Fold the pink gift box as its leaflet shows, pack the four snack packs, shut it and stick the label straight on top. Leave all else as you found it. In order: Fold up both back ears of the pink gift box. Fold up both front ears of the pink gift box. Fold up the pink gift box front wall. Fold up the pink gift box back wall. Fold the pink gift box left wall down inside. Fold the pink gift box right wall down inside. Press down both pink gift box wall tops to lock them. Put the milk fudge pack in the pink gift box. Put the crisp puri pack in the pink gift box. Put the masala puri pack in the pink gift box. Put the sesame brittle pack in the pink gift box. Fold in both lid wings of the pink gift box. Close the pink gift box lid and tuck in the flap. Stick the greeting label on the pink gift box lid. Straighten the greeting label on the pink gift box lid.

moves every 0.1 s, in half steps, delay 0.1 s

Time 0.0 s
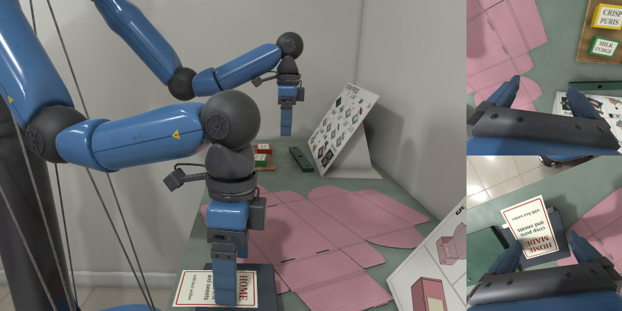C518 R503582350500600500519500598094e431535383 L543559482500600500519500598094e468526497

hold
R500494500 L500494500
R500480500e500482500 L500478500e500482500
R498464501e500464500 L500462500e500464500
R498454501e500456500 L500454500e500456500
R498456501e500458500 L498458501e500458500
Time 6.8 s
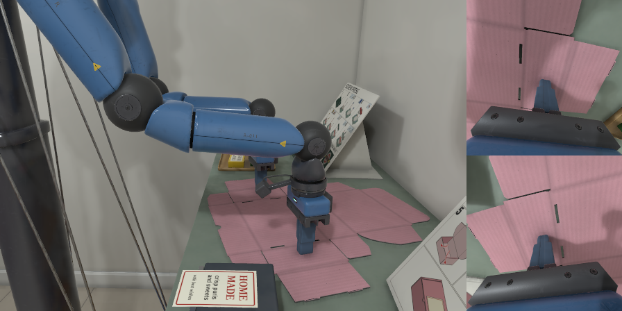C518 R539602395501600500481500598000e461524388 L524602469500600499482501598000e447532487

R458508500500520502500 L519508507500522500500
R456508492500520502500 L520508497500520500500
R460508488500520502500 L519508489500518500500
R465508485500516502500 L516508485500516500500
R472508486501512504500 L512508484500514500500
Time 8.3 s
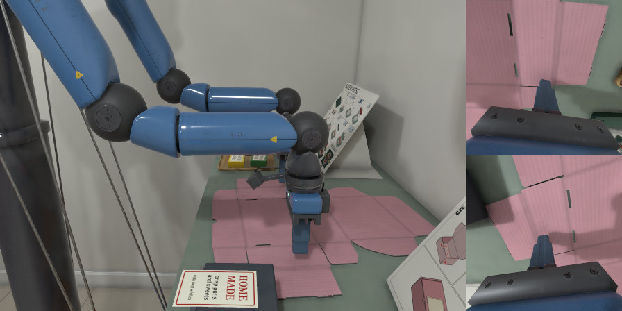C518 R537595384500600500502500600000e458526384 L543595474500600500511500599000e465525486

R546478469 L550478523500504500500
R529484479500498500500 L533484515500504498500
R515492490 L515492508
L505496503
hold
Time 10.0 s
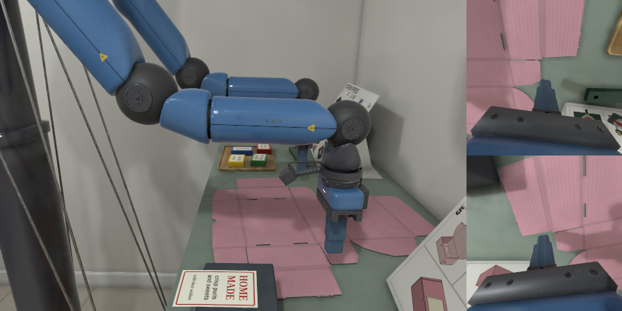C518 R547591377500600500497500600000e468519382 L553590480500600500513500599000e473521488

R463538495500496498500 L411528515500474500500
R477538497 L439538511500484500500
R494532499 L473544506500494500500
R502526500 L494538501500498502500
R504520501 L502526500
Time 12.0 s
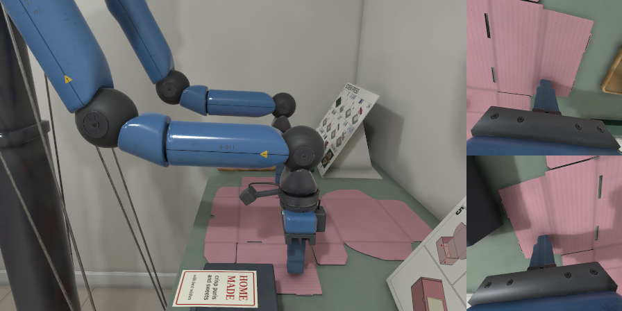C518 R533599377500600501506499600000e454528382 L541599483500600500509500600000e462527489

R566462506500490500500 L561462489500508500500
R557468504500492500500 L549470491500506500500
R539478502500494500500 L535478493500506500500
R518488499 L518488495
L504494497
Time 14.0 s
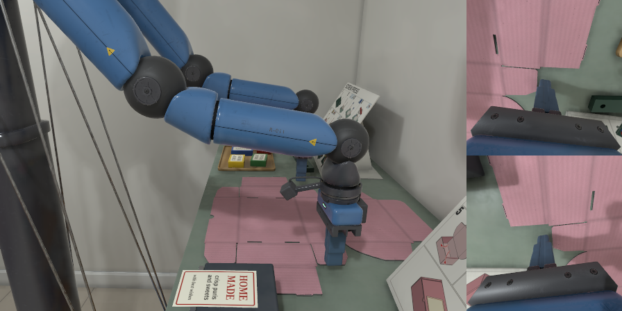C518 R550599379500600501497499600000e474515382 L555599481500600500514500599000e479517487

R500506516500498498500 L498506486
R498498512499498494500 L498498486499500494500
R501494506500500488500 L499494492496500488500
R501488508503500477500 L501488492494500477500
R499480510505500467500 L501480492493500467500
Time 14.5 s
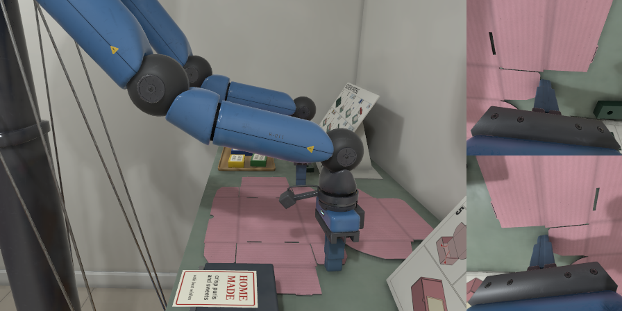C518 R551602381504600499496501600000e473516383 L555602479504600500513499599000e476519487

R498474512505500463500 L496472488494500462500
R498468516503502463500 L496466484495496464500
R497464521502508471500 L497466478494492473500
R498466525503514481500 L498466476495488482500
R500468530503512491500 L498468472497488492500
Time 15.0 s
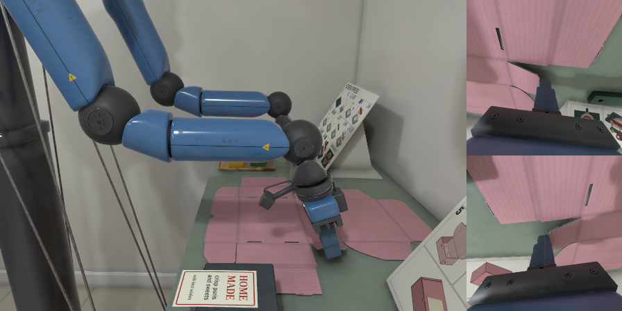C518 R550594383534594499500501600000e452528384 L555595477534594498509499600000e456529488

R499470533502510498500 L495470468498490498500
R500474542501506506500 L496472458499494506500
R500480553502500512500 L496480448500498512500
R503490562503498520500 L499492439499502518500
R504506566504496524500 L498506434500504524500
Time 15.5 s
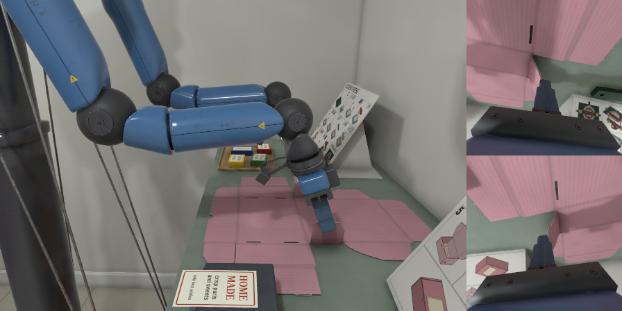C518 R550587393533594497507500600000e451529388 L554587467533594500501500600000e456529485

R505520564502496524500 L498520436500504524500
R505532558501496520500 L499532441501504520500
R503548548502496514500 L499548452500504514500
R502558538501498510500 L498556462499502510500
R499542520 L497542480
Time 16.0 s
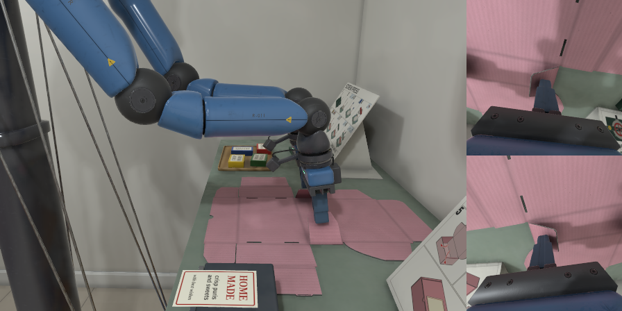C518 R552594410515599499504500600000e466520395 L554594451515599499505500600000e470521477

R499512506500500502500 L499514494
R498468488501500504500 L500470512499500504500
R498434472501500508500 L500432528499500508500
R498428460501500510500 L500428540501500510500
R494440448500500512500 L497440551502500512500
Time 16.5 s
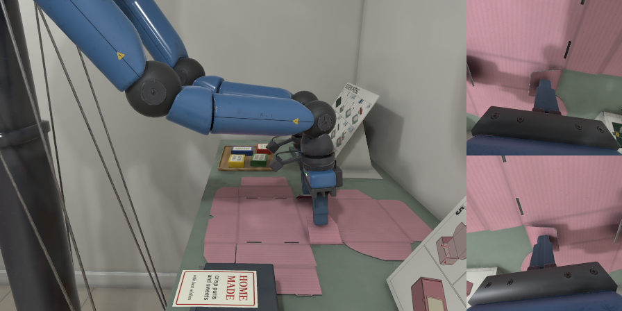C518 R551590408508600500504500600000e469518394 L554590452508600499505500600000e473519477

R482456434500500512500 L488454567500500512500
R467468426501500510500 L473468579499500510500
R437490431501500506500 L445490577501500506500
R413506442 L419506567
R398516455498498500500 L403516553502502502500
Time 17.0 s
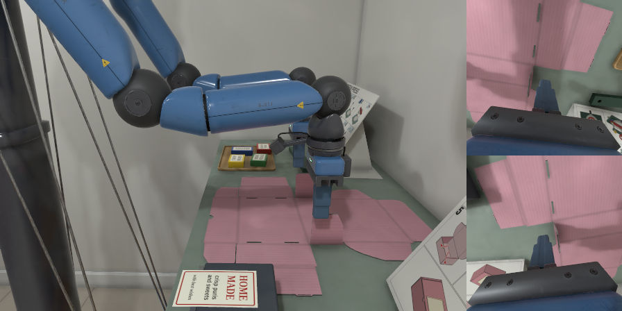C518 R544582392500600501504499600000e463523387 L548582469501600499505501600000e468524484

R396518467498496500500 L397518542500504502500
R395522477500494500500 L396522532500506500500
R396526483500494502500 L399526525500506500500
R399526487500494502500 L400526523500506502500
R405522488500494500500 L406522520500508502500
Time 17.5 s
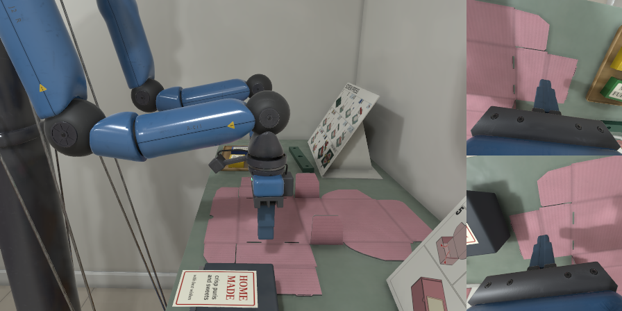C518 R515587384500600501500499600000e436533384 L520587480501600499509501600000e440534490

R424518489498494500500 L425516515
R447512494 L447512512502504500500
R473506498500498502500 L473508508
R494504499
hold
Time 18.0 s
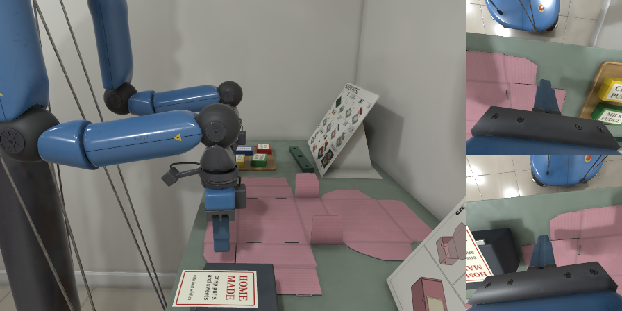C518 R497591382500600500496500600000e418535385 L502591484501600500514500599000e422535492

hold
hold
hold
hold
hold
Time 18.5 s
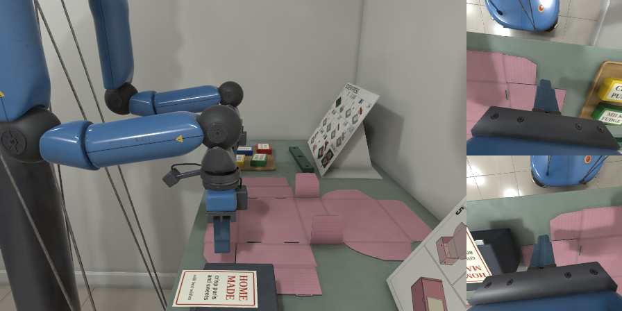C518 R498592381500600500496500600000e418535385 L502592484500600500513500599000e423535492

R500526500 L499526496
R498550502 L499550494
R498550502 L497550494
R498538502 L497538494
R499520510 L497522490
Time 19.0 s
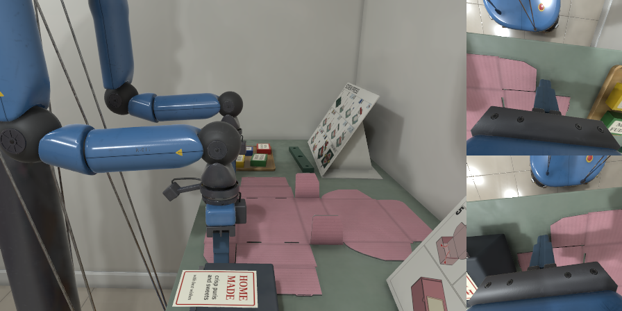C518 R497600382499600500496500600000e418535385 L502600483500600500513500599000e423535492

R498506516500500498500 L498506484
R500498512501500494500 L500496488497500494500
R499494506502500488500 L501494492496500486500
R501488506502498475500 L501488494494500477500
R501480508503498467500 L499480492493500467500
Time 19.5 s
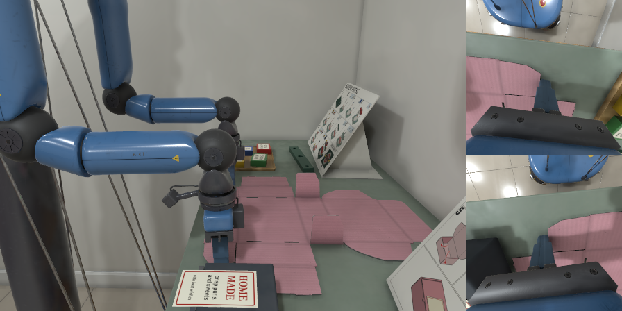C518 R497602383504600500496500600000e415535385 L502602481504600500513499599000e420535493

R500472512505500463500 L498472488492500463500
R498468516505504463500 L498466484493498465500
R499466520504510471500 L499464480496492472500
R502466524503514481500 L498466476497486482500
R502466528501512492500 L498468472497488490500
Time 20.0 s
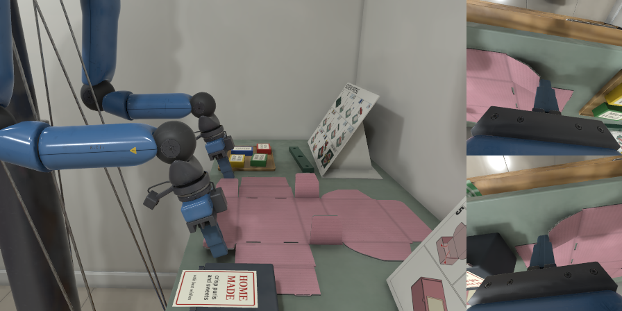C518 R497595385534594499500501600000e398533384 L501595479533594498509499600000e404533496

R499468533502508498500 L497470468498490498500
R500474542503504506500 L498472458499494506500
R502480552502502512500 L498478448498500512500
R505490560503498518500 L499490437499502518500
R506506566504496524500 L500506433500504524500
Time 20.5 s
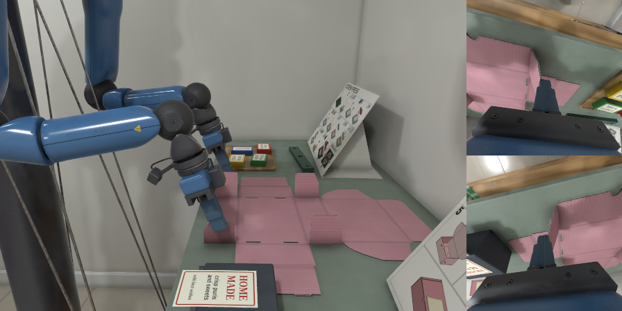C518 R497587396533594497508500600000e399533381 L500587469533594500501500600000e407533499

R505520564502496524500 L500522435500504524500
R505532558501496520500 L499532441499504520500
R503548548502498516500 L499548452500504514500
R502558538501498510500 L499558464499502510500
R499542522 L497542480
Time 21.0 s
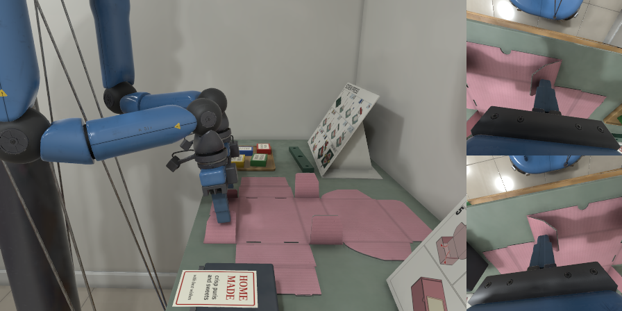C518 R498594412514599499504500600000e415535384 L500594453515599500505500600000e422535494

R499514506500500502500 L497512494498500502500
R498468488501500504500 L500468512499500504500
R498434472501500508500 L502434528501500508500
R498428458502500512500 L502430540501500510500
R499440452502500512500 L503440548500500512500
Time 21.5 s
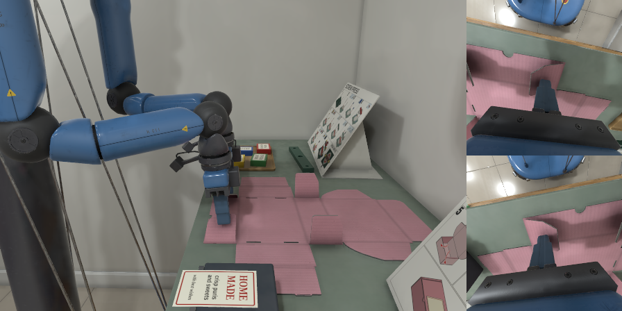C518 R498592412509600500504500600000e417535385 L500592453509600499505500600000e425535492

R499452450500500512500 L503452550500500512500
R499462454499500510500 L503462546501500510500
R500478472499500506500 L500480528
R499494490 L499494510
hold
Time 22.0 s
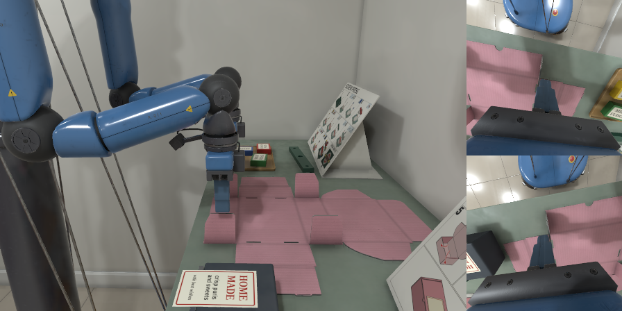C518 R498580400500600501504499600000e420535385 L501581465500600499505501600000e426535492

hold
hold
hold
R486498502500476500500 L513498482498526498540
R473496506500450500500 L527498462495552497540
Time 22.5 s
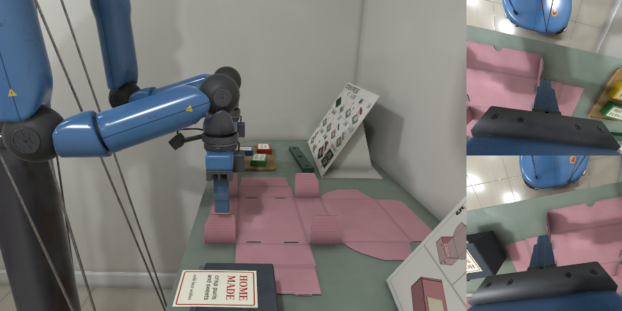C518 R497580400500600500502500600000e420535385 L501581465500600499507500600000e426535492

R465496507500440500500 L531498453495560495540
R464498505500440500500 L532502455495560495540
R466498505500442500500 L532504457495560495540
R467496507500442500500 L530506457493560495540
R467498507500440500500 L530510457493560495528
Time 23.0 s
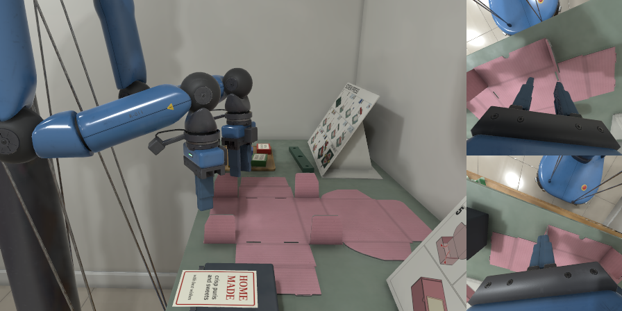C518 R488580402500600500448500586000e412535383 L510581452503600494560503580049e434534488

R469502507500440500500 L528514459495560495500
R474508504500442502500 L528518459493560495500
R480512503500442502500 L528522459493560495500
R488520504500442500500 L526524460495560495500
R494528503500440500500 L525526462495560495500
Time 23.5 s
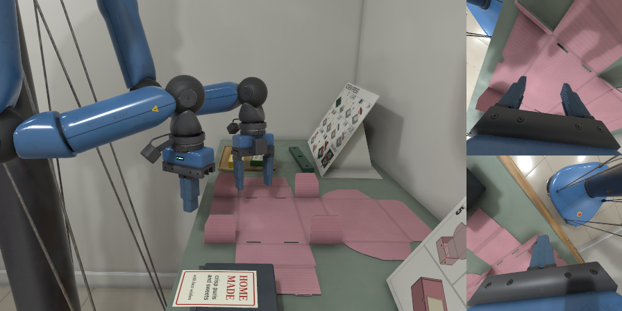C518 R481582403500600500408500540000e405534381 L518587440501599486596503528070e445532482

R500534500500442500500 L524532468493554495500
R502536500500448500500 L518542473493544495500
R506540501500468500500 L512550484497526496500
R508540501 L505550493
R504524499 L502540498
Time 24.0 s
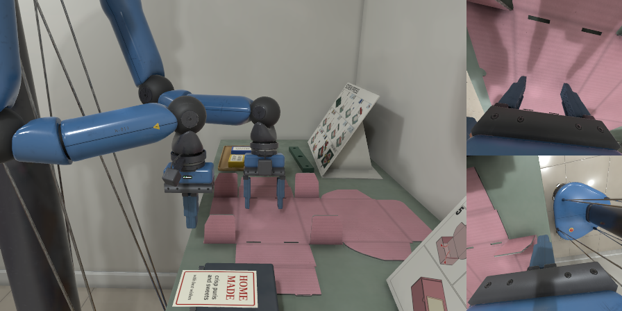C518 R482592403499600500400499504000e405534381 L522598434499599483600501495070e451530479

R502506500 L500526498
L500514500
hold
hold
hold
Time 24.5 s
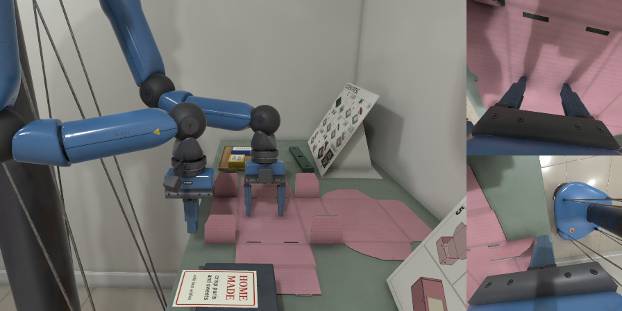C518 R482594403500600500400500504000e406534381 L523601433499599483600500496069e453529478

hold
hold
R504500499
R506500499
hold
hold
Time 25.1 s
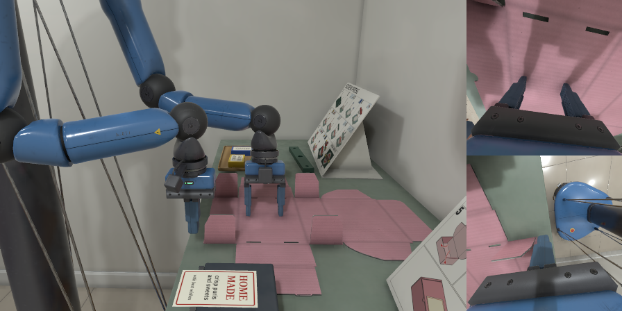C518 R482594403500600500400500504000e406534381 L523601433499599483600500496069e453529478

hold
R514500500
R524498500
R528486500
R528474498
R534468497
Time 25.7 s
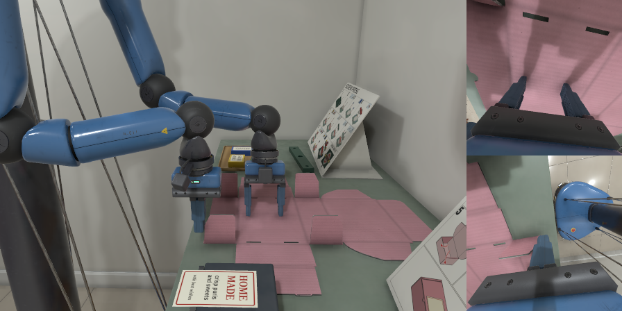C518 R486592403500600500400500504000e409535383 L523601433499599483600500496069e453529478

R540468498
R550470499 L496514501
R556474498
R564482498
R568492498
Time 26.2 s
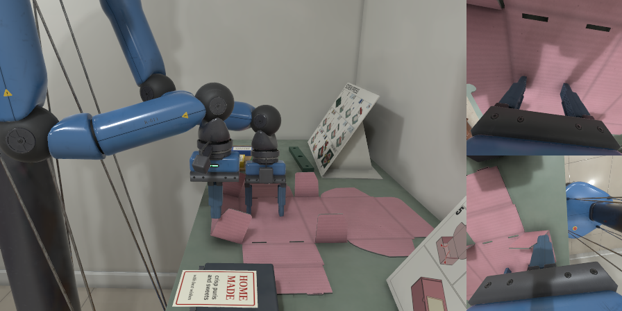C518 R496584403499600500400499504000e420535385 L523601433499599483600500496069e453529478

R564504496
R556516496 L494508501500500502465
R546524495 L490476501
R534528497 L484440502
R514524496 L476410502
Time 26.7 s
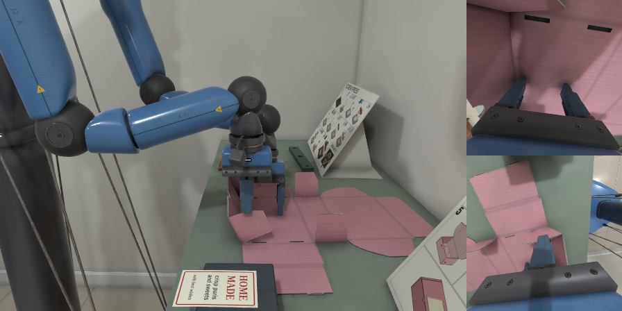C518 R512582402500600500400500504000e434534388 L522599434499599483600501495070e452530479

R497520496 L458408500
L436440502
L422482504
L446524502
L482546501
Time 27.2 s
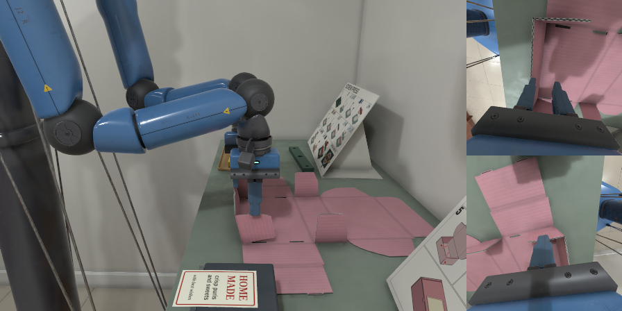C518 R514583402501600500400501504000e436533388 L508582434499599483600500496034e440533484

R494518499 L500536500
L502514500
hold
L500500498500500500466
hold
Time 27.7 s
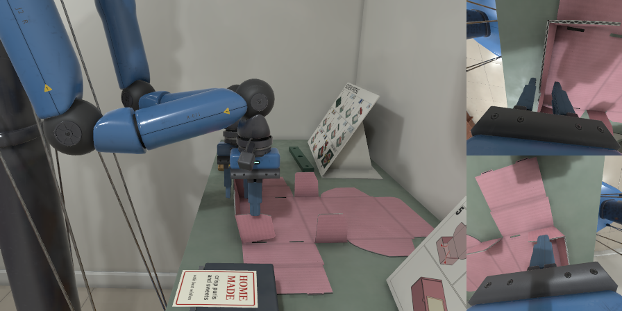C518 R515583402501600500400501504000e436533388 L506589434499599483600500496034e438534485

hold
hold
L502500500
hold
hold
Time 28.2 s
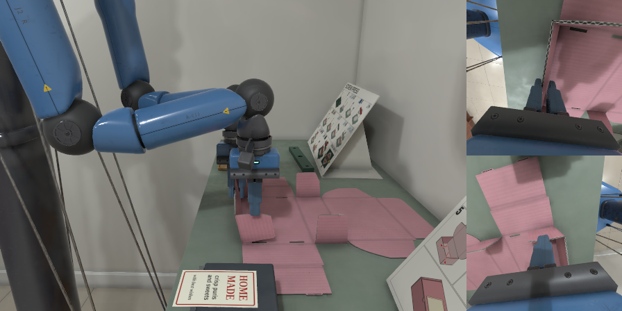C518 R515583402502600500400502504000e436533388 L506589434499599483600500496008e437534485

hold
hold
hold
R512482498501500504540 L498508500
R532464497501500506540 L498512500
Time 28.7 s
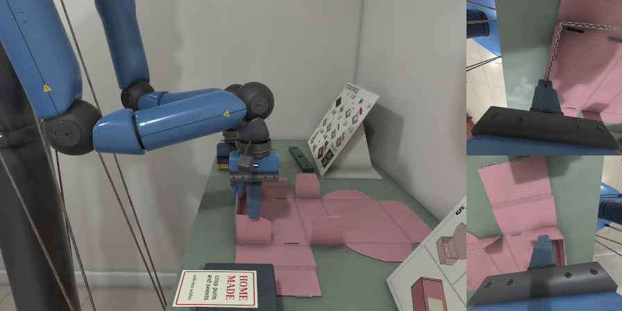C518 R514584402499600500400499504000e435533388 L506589434500598483600499496003e437534485

R564468498501500504540
R589486497500500502540 L500514500
R598496495500500500540
R600498495500500500540
R598498493500500500540
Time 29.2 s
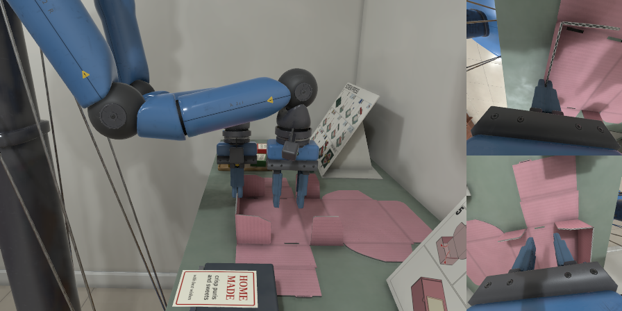C518 R534579401497600500400497504045e455527390 L506589434500598483600499495003e437534485

R592504494500500498538
R566536496
R536568499
R512574498
R502560500
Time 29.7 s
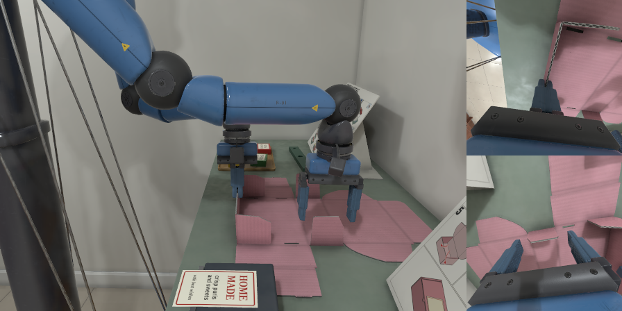C518 R551588400497600500400497504090e475514391 L506589434500598483600500495003e438534485

R488534500
R478506501
R474488502
R474478502
R468474501
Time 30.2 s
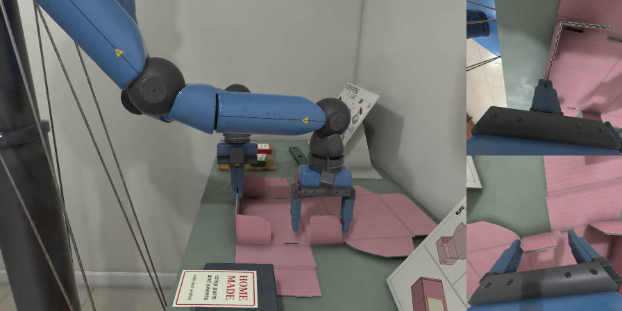C518 R548591401499600500400499504092e472517391 L506589434500598483600500495003e438534485

R460474502
R450476501
R444482502
R439492501
R437500501
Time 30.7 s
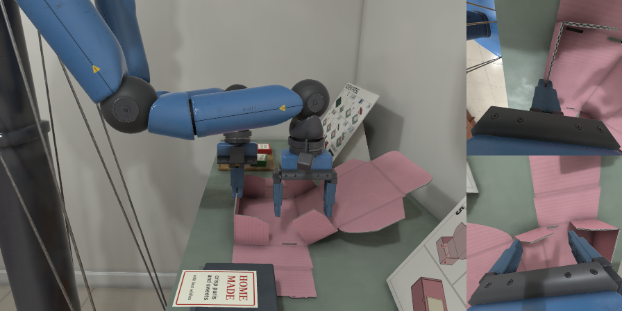C518 R538583401500600500400500504092e460524390 L506589434499598483600500494003e438534485

R439508501
R444516502501500508488
R458522502
R474524502
R488522502
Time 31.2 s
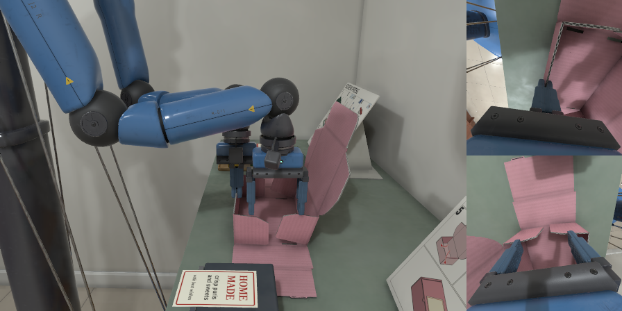C518 R525583402500600500400500504088e447530389 L506589434499598483600500494003e438534485

hold
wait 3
L502512500500498502513
hold
hold
hold
